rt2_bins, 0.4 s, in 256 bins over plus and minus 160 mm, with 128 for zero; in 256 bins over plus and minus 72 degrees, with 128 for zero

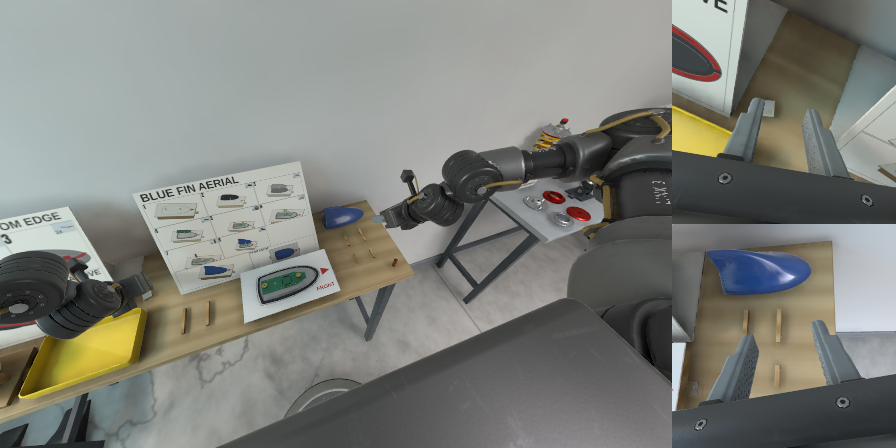R 512 -308 146, 65 14 -74, 21 -98 0, 50. L 537 375 89, 64 18 -74, 25 -97 -2, 36. Base. Camera 124 -26 625, 63 -21 -75, -32 -95 0

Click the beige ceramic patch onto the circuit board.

0 128 128 128 128 128 128 139 129 137 128 127 126 134 171 128 128 128
